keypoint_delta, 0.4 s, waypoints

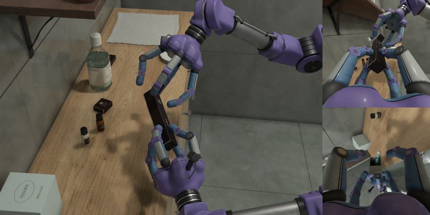R -17 668 899, -58 61 -54, 82 42 -39, 86, tips 0 -53 179, 53 0 179, 0 53 179, -53 0 179. L 5 707 758, -28 -21 94, 81 -57 12, 27, tips 0 26 179, 25 0 180, 0 -21 179, -26 0 180. Camera 873, 0 63 78, 100 0 0

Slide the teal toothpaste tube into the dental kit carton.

R491504524522535492530450450t500499500i500500500m500500500r500500500 L500500500488508498513491502t501491496i487503494m500507497r511502495
